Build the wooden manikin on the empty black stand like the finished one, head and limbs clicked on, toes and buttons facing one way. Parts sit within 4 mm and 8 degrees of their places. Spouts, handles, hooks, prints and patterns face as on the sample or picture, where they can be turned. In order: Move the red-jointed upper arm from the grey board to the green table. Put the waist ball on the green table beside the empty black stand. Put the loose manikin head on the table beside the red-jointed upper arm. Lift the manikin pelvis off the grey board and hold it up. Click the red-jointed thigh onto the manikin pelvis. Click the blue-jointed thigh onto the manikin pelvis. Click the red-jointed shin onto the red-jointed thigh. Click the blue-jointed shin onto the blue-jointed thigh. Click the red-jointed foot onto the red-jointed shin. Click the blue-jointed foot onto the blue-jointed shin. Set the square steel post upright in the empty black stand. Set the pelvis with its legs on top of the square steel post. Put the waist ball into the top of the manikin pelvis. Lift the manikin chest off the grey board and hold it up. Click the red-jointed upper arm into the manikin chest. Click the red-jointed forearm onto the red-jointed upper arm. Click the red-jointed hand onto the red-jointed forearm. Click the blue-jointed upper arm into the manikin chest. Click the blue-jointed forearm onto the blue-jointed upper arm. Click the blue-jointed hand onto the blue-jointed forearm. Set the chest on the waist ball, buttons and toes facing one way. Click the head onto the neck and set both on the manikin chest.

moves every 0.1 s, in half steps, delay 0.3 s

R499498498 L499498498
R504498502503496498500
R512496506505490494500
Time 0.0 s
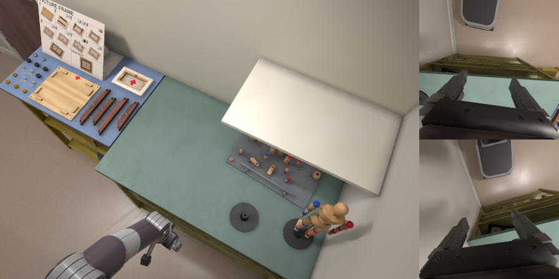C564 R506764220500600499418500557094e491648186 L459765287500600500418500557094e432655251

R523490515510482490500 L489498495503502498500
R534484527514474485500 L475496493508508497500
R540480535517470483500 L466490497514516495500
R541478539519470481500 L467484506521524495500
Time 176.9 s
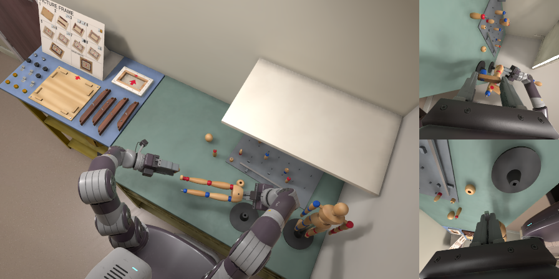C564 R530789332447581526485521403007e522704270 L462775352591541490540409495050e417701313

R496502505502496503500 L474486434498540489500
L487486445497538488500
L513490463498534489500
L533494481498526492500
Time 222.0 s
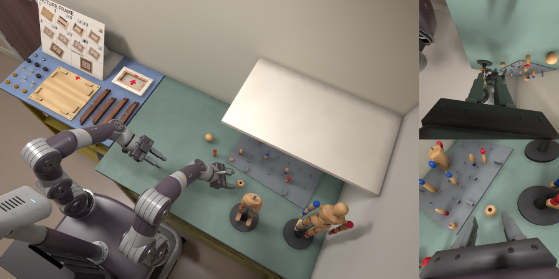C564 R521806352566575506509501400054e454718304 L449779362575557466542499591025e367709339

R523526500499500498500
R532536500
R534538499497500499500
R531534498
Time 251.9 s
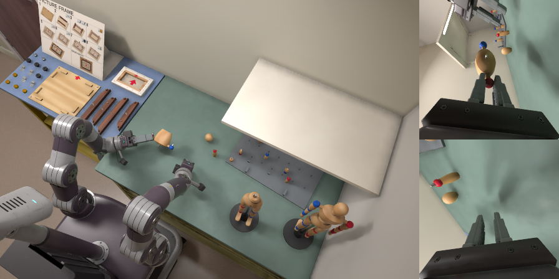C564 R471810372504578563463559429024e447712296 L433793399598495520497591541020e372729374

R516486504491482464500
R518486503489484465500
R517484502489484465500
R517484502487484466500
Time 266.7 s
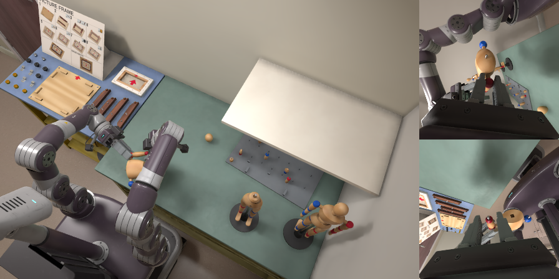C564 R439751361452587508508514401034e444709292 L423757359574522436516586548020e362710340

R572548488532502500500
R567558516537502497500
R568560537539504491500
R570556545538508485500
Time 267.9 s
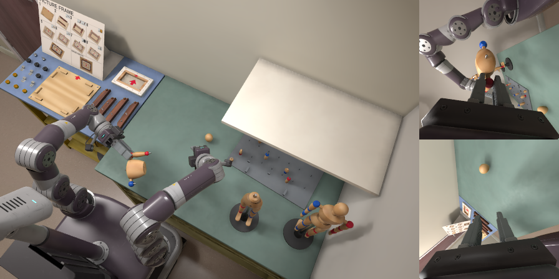C564 R483768369472574561507565424034e449709290 L423757359574522436516586548020e362710340

R605538506507524464500
R604536500504524463500
R603534494500524463500
R600534486493524465500
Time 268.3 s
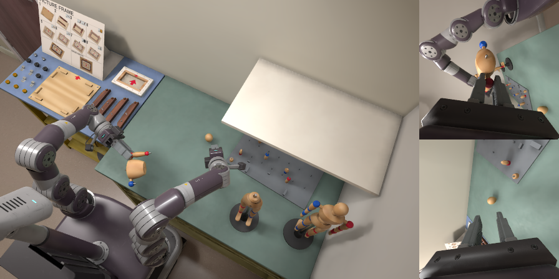C564 R503777374497571571513570430034e454710293 L423757359574522436516586548020e362710340

R599532480490524467500
R594530475487524466500
R589530469484524468500
R586528464480526470500
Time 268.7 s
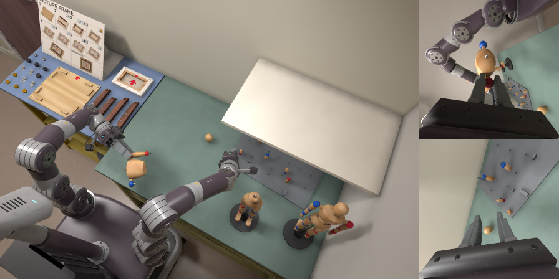C564 R527785373529568568519565427034e462713298 L423757359574522436516586548020e362710340

R579528461478526474500
R575524461476524475500
R569522460473524477500
R564520458471524478500
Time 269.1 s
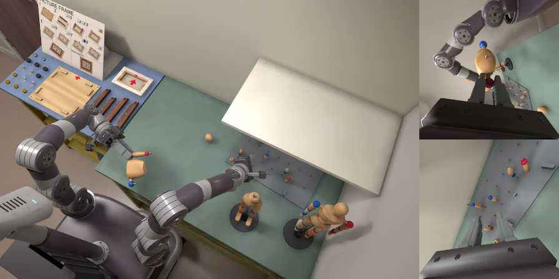C564 R544791368550566556520554418034e467715301 L423757359574522436516586548020e362710340

R555520459468524481500
R549516460468524484500
R541514467466524490500
R534510475466522494500
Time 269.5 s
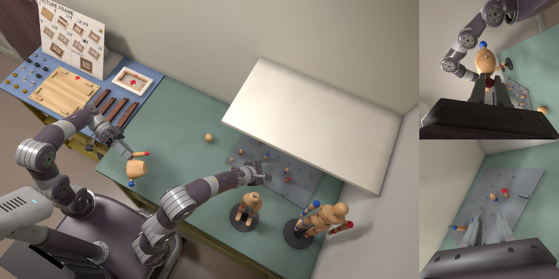C564 R558796360568565534513535407034e473719306 L423757359574522436516586548020e362710340

R524506490468520497500
R518502503474518499500
R512500514484510500500
R510500513492504502500
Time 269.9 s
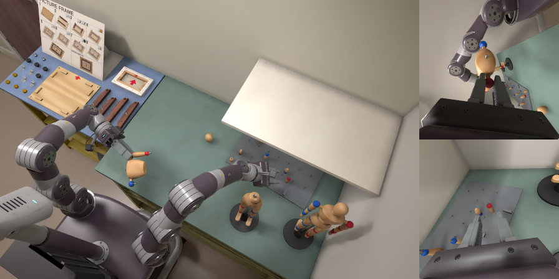C564 R569799353577564505498509400034e479726315 L423757359574522436516586548020e362710340

R504500507
hold
hold
hold
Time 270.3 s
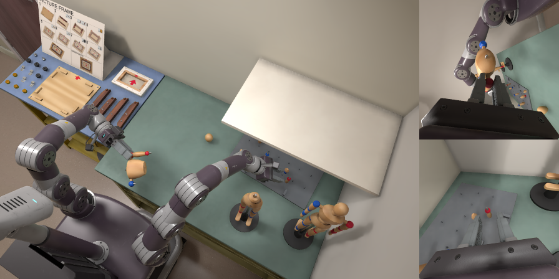C564 R572800355576565493492499400034e481729319 L423757360574522436516586548020e362710340

hold
R513508499
R525520499
R534528499
R534528499501500497500
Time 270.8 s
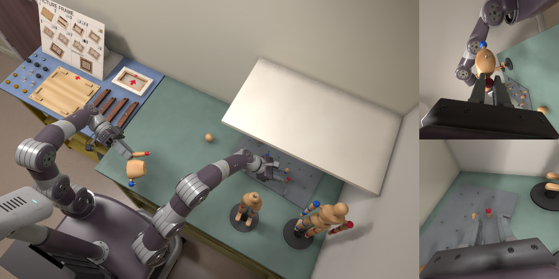C564 R572800356576565493492499400034e482730320 L423757359573522436516586548020e362710340

R533526497
R528522496
R521516497
R514510496
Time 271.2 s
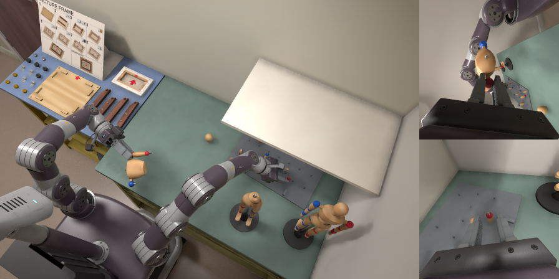C564 R578806356576565493492499400034e487735321 L423757359574522436516586548020e362710340

R506504499
hold
hold
hold
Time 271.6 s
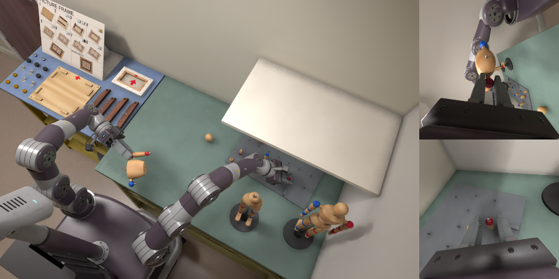C564 R583810355576564493492499400034e491739322 L423757359573522436516586548020e362710340

R499496498500500500466
hold
hold
hold
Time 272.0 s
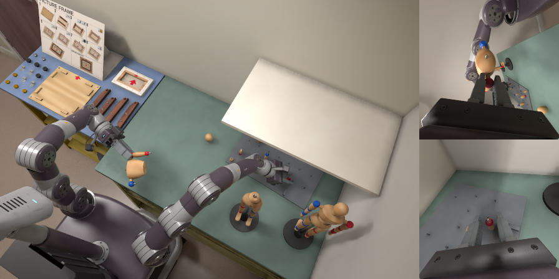C564 R584810355576564493492499400034e491740322 L423757359573522436516586548020e362710340

R497490499
R497478499
R497466499
R497460499
R497460499
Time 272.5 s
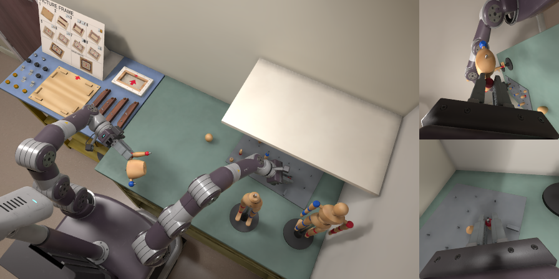C564 R584810355576564493492499400015e491739322 L423757359573522436516586548020e362710340

R497466499
R499478498
hold
hold
